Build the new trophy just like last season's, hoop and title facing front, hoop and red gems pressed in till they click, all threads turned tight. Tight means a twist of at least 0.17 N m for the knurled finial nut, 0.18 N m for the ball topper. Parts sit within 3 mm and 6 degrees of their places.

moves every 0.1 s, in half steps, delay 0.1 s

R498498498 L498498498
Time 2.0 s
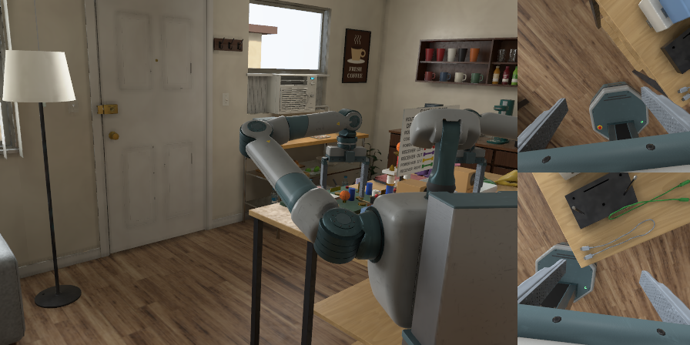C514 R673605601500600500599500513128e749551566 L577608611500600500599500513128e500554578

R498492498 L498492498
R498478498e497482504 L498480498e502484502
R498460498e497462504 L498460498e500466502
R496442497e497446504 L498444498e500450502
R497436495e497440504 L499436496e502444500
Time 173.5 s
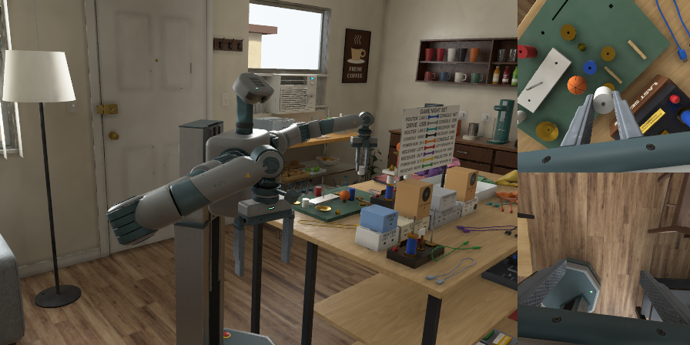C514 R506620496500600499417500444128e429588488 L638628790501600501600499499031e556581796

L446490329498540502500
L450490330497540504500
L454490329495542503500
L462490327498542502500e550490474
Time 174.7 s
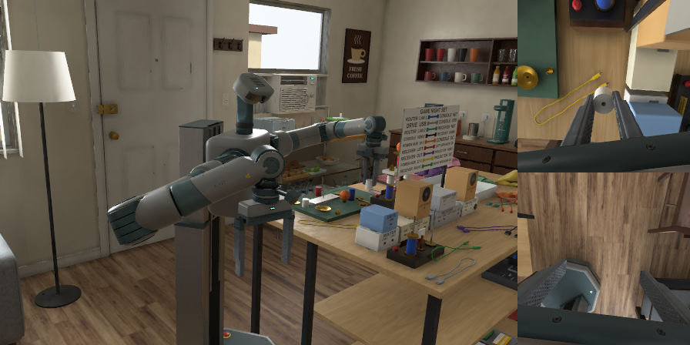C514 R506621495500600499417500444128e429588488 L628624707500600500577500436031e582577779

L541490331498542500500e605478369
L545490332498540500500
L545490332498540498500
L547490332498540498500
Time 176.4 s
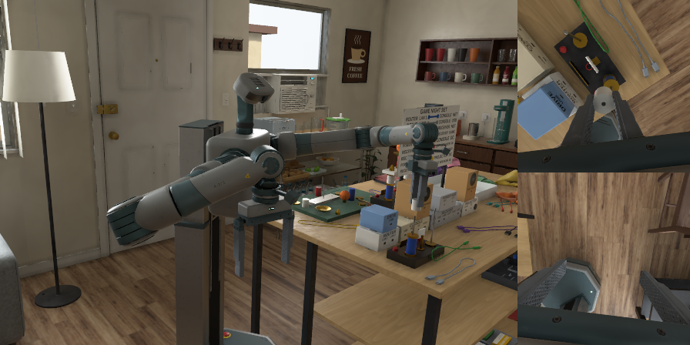C514 R506621495500600500417500444128e429588488 L650620629500600500522500402031e617570706

hold
L499498506
hold
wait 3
L494504491
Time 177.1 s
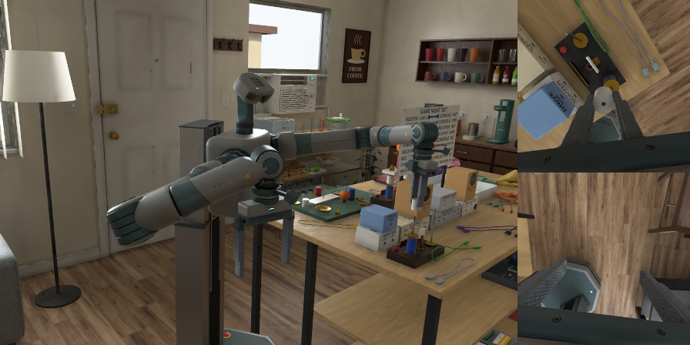C514 R506621495500600500417500444128e429588488 L650620629500600500522500402031e617571706

L488508479
L485514472502500500500
L485518472
L490522481
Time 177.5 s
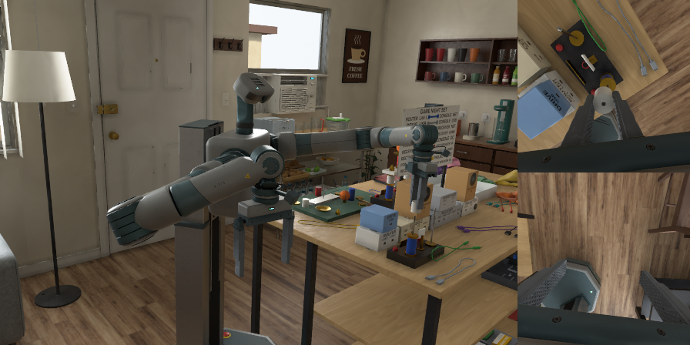C514 R506621495500600500417500444128e429588488 L649622626500600500522500402031e618571704

L494524491
L496528499
L497530504498506500500
L499528504498538500500
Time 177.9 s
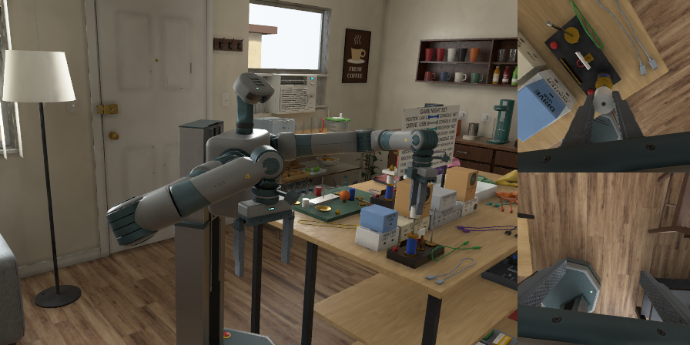C514 R506621495500600500417500444128e429588488 L648626624500600501522501402031e618573702

L499524504498570500500
L498526502500566500500
L498534502500542500500
L498554502
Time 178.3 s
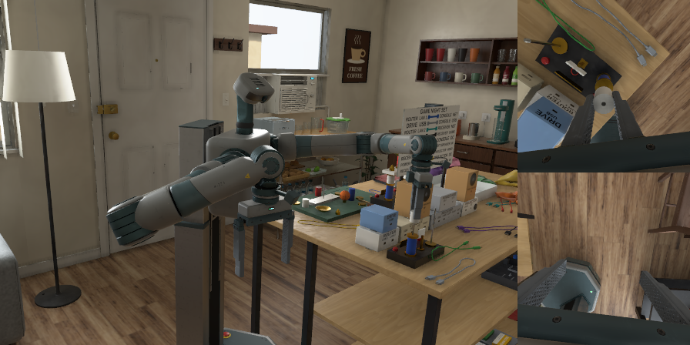C514 R506621495500600500417500444128e429588488 L648630624500600500495500400031e618576703

L499568504e502532498
L499564504
L499548504
L498526502
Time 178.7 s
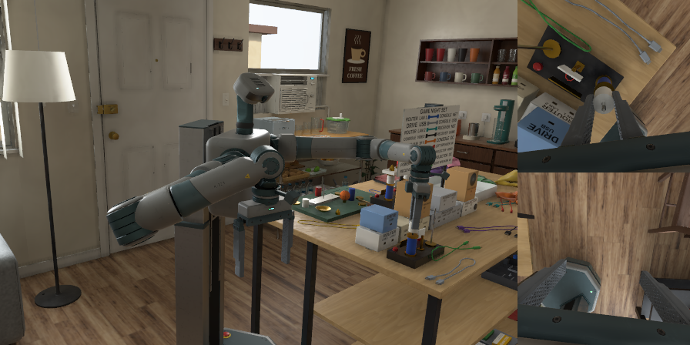C514 R506621495500600500417500444128e429588488 L648640624500600500487500401031e618581703

hold
hold
hold
L499500504500500500517
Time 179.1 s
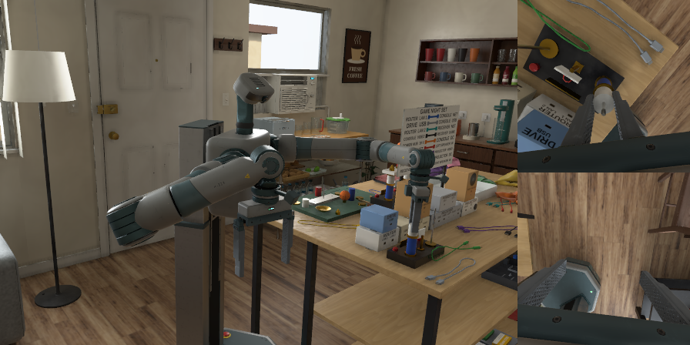C514 R506621495500600500417500444128e429588488 L648643624500600500487500401031e618582704

hold
hold
hold
L498496502
L498486502
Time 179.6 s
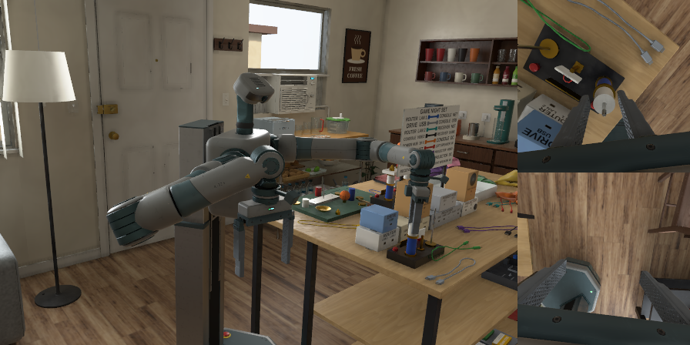C514 R506621495500600500417500444128e429588488 L648643624500600500487500401048e618582704

L498468502
L499434504
L496402507
L492374529500498500500
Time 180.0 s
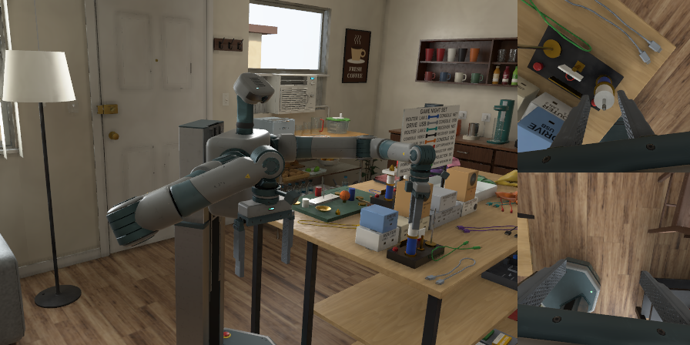C514 R506621495500600500417500444128e429588488 L648637624500600500487500401048e618580704

L484366558500494500508e489420543
L473390603500482500500e484434587
L463428637500472500500e476458626
L456472662500466500500e469488649
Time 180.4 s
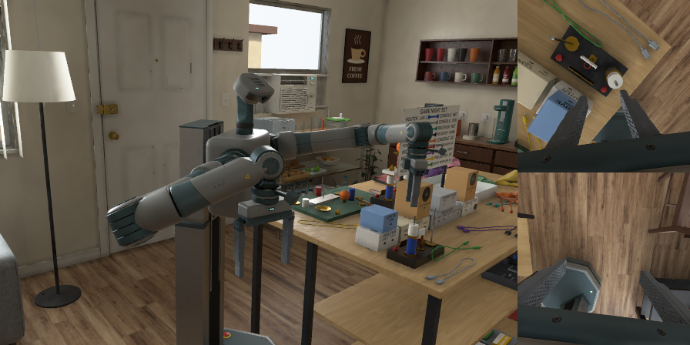C514 R506621495500600500417500444128e429588488 L646618634501600500493500400056e617569710

L454502670500464502500e458508663
L454520674500464502500
L451526676502464502500
L451528676502464502500
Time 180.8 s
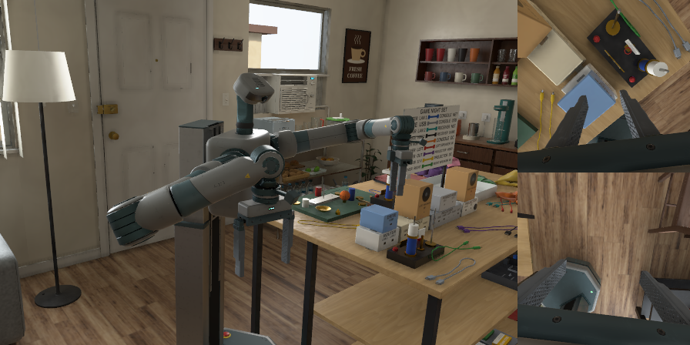C514 R506621495500600500417500444128e429588488 L639618661501600500512500401056e611568735

L451530676502466502500
L453530676500466502500
L455530677500466502500
L459528677502464502500e386522634
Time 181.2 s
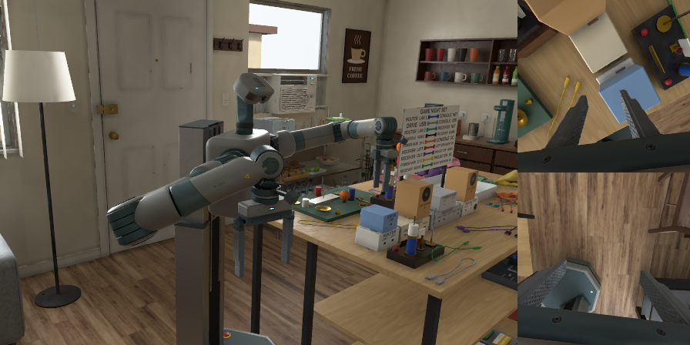C514 R506621495500600500417500444128e429588488 L632622688501600500531499405056e598573761

L465528677502464502500
L474528676502464500500
L481530678502464500500
L491530680502464500500
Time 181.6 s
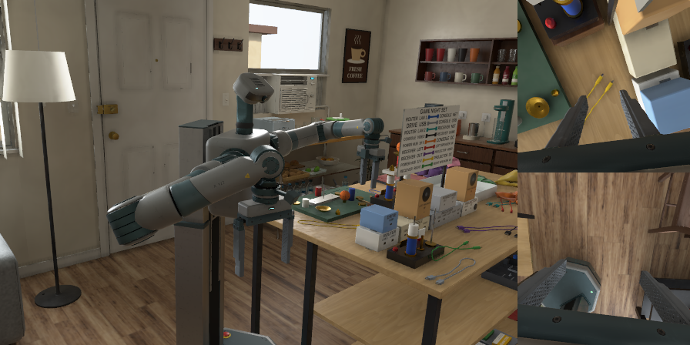C514 R506621495500600500417500444128e429588488 L627627716500600500549500413056e579577781

L501528680502464500500
L510528678502464500500
L518528677502466500500
L529526676502466500500
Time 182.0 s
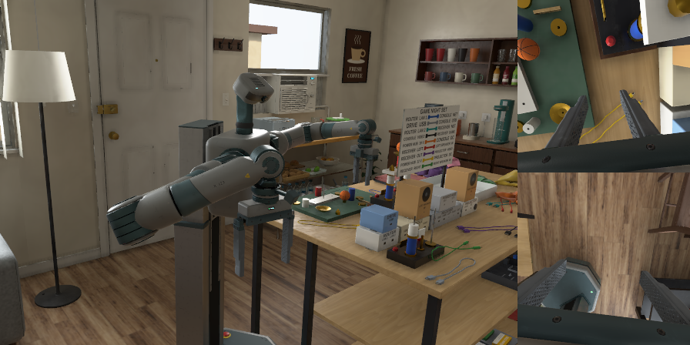C514 R506620495500600500417500444128e429588488 L627631741500600500563500423056e562581793

L537526675502466498500
L543526674502464498500
L548526673502464498500
L550526674502466498500
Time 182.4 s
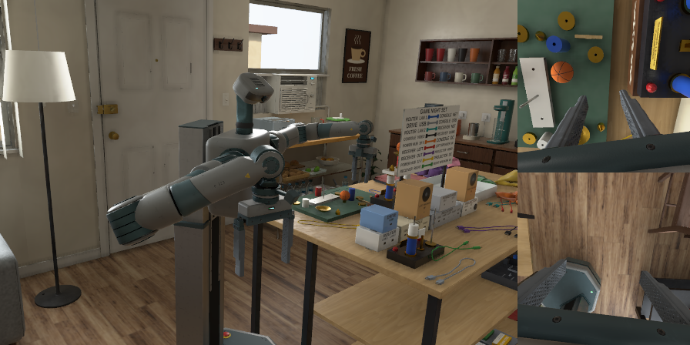C514 R506621496500600500417500444128e429588488 L632636769499600500577500436056e554582797

L550530670502466498500
L548548661502466498500
Re502500498 L543570648502468498500e543504478
L532592611502476498500
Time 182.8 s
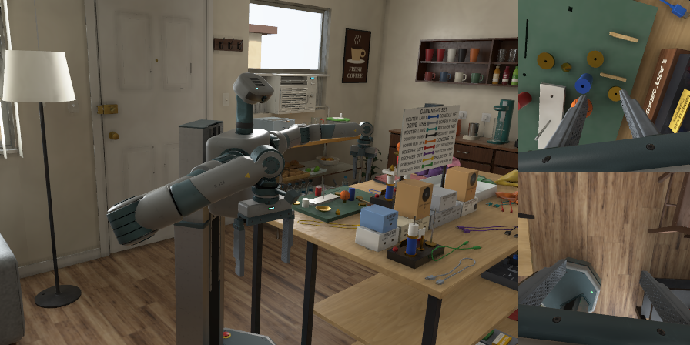C514 R506620496500600500417500444128e429588488 L641642799499600499589500454056e556583796

L521604574
L512592539505494497500
L507568516
L503538505
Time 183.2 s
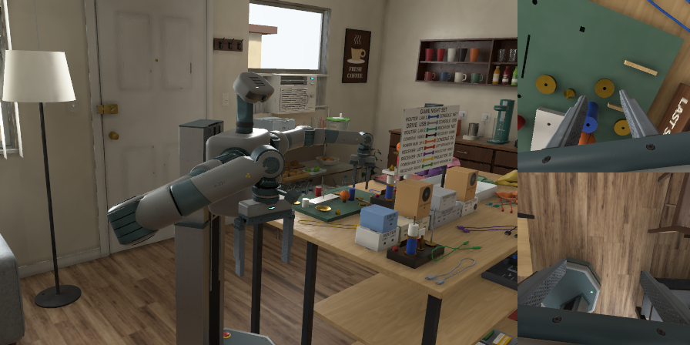C514 R506620496500600499417500444128e429588488 L644656811499600499592501462056e562585793

L500518500
hold
hold
hold
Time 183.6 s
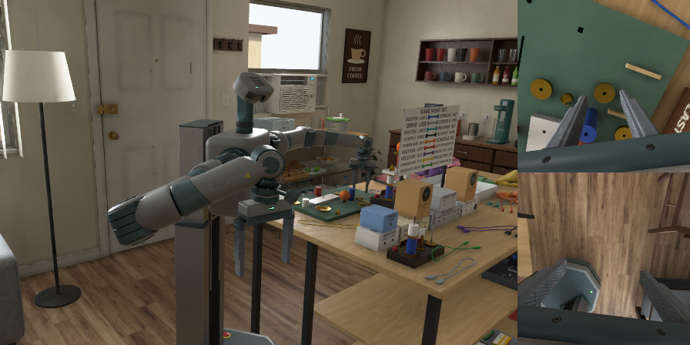C514 R506620496500600499417500444128e429588488 L645662812500600500592500462056e562586793

hold
hold
hold
L499496496
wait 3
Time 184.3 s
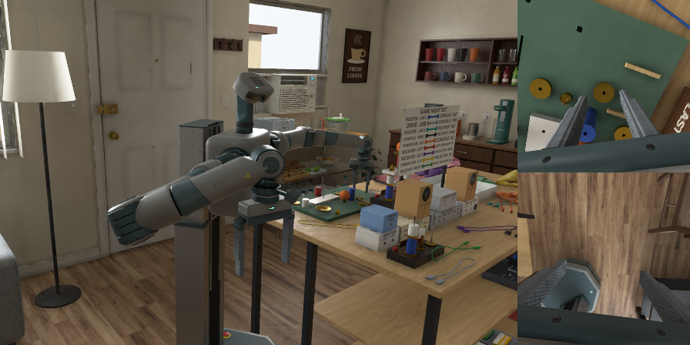C514 R506620496500600499417500444128e429588488 L645662811500600500592500462056e562586793

hold
L498508500
L498522500
L498538500
L498548502
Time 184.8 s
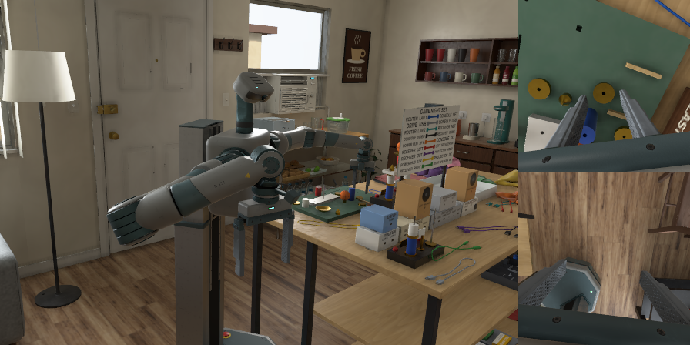C514 R506620496500600499417500444128e429588488 L645664811500600500592500462056e562586793

L498544502
L498532502
hold
L498506500
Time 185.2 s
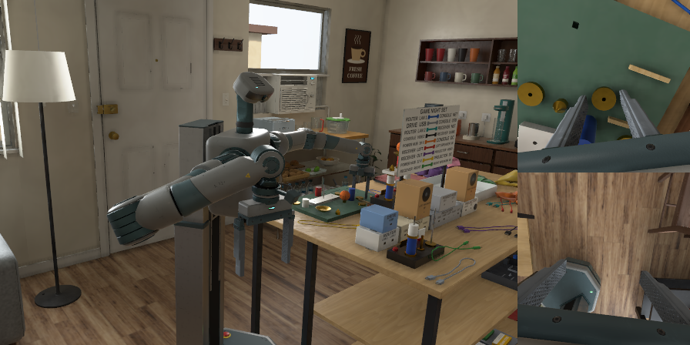C514 R506620496500600499417500444128e429588488 L645670811500600500592500462056e563588792

hold
L498498500500500500477
L498498500
hold
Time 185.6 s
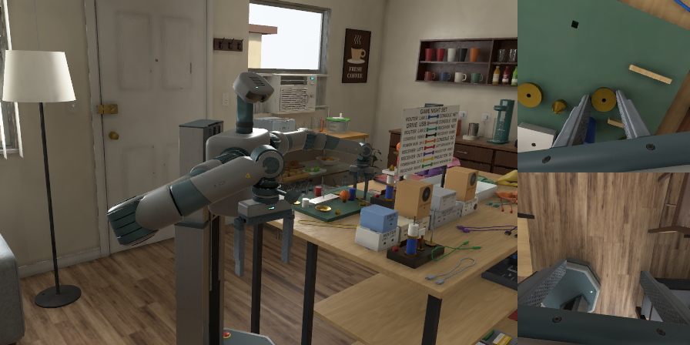C514 R506620496500600499417500444128e429588488 L645671812500600500592500462041e563588792

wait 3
L498484500500500500490
L498466500
L498434500
L499402496
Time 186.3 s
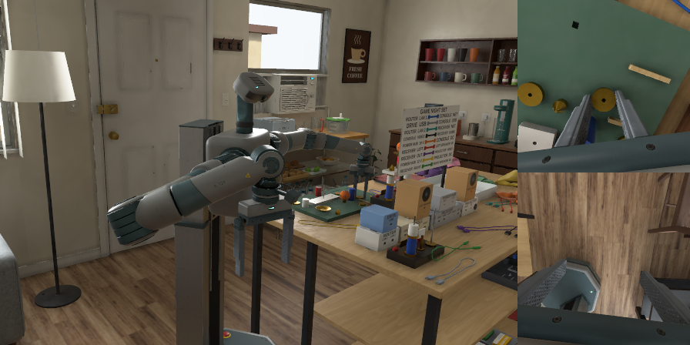C514 R506620496500600499417500444128e429588488 L645669812500600500592500462041e563588792

L493370482
L485352462
L475360425
L463382392
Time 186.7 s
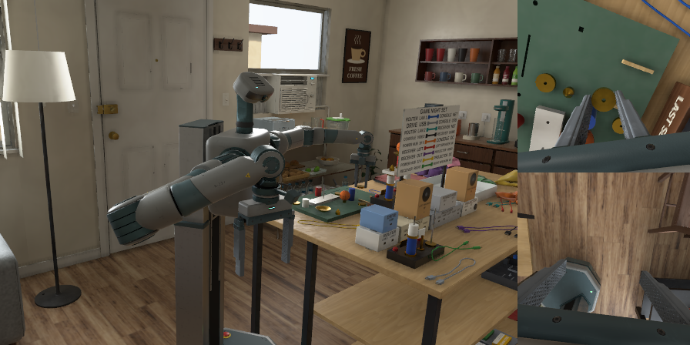C514 R506620496500600499417500444128e429588488 L644652809500600500592500462041e560584794

L455418362500502502500
L449448344
L445470333
L444480329
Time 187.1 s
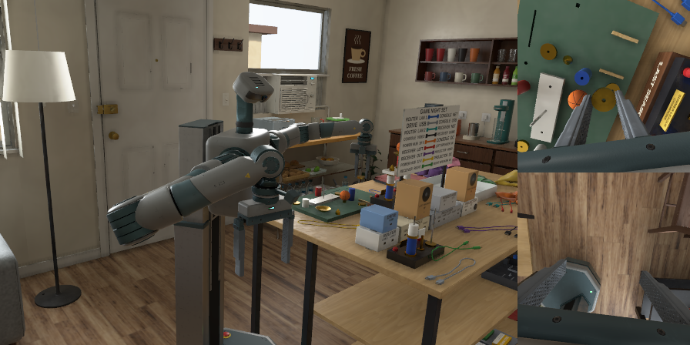C514 R506620496500600499417500444128e429588488 L639636790501600501592500461041e555582796

L444486325
L449488324
Re500500498 L455488321498502502500e541494480
Re500500498 L464488321e559490469
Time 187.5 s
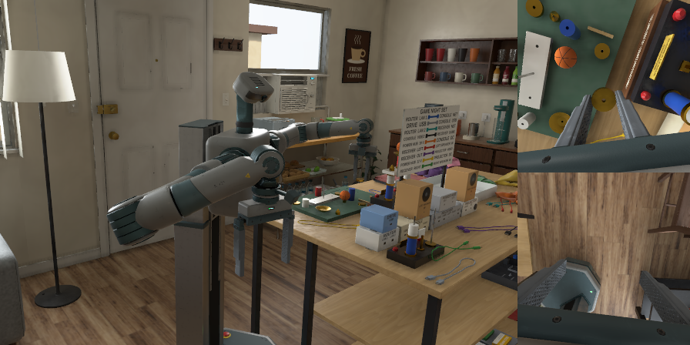C514 R506620496500600499417500444128e429588488 L631633763501600501592500461041e555581797

L474488319e578484457
L483486319498502502500e595486444
L493486319e606486432
L503488319498502502500e615484418
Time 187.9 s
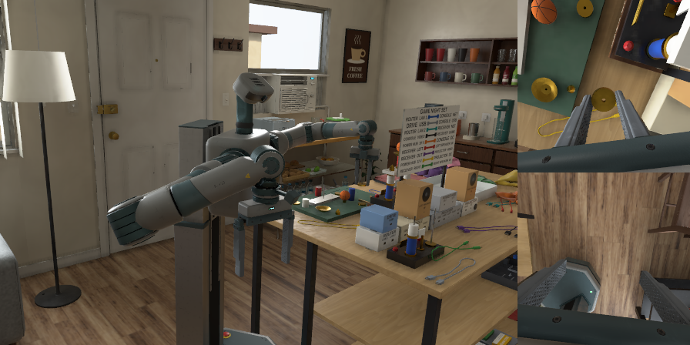C514 R506621495500600499417500444128e429588487 L627631735501600501592500460041e566580791

L515488321e620482402
L523486321e621478388
L532486325
L540486327498502500500
